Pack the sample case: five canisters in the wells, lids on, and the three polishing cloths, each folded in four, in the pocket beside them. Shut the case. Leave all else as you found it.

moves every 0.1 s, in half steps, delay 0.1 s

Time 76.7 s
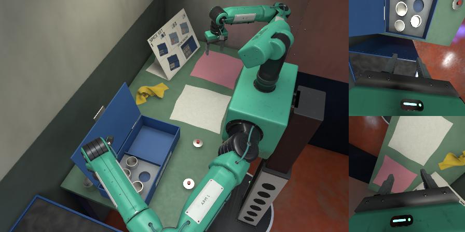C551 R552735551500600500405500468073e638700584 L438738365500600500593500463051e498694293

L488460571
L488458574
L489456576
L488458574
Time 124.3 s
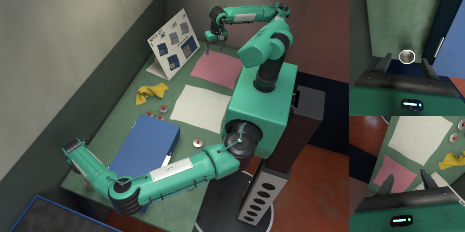C551 R552736551500600500405500468073e638700584 L398790396500600500593500463080e463707336

hold
L502498499
L502500499500500500494
L502504496
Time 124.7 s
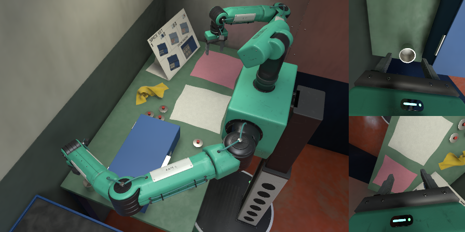C551 R552736551500600500405500468073e638700584 L397790395500600500593500463078e464707336

L502512493
L503522487
L503530485
L502534486e496512508
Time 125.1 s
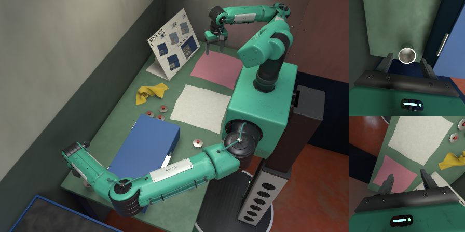C551 R552736551500600500405500468073e638700584 L397793394500600500593500463074e464708336

L501536492
L500536497
L502534499
L502526499
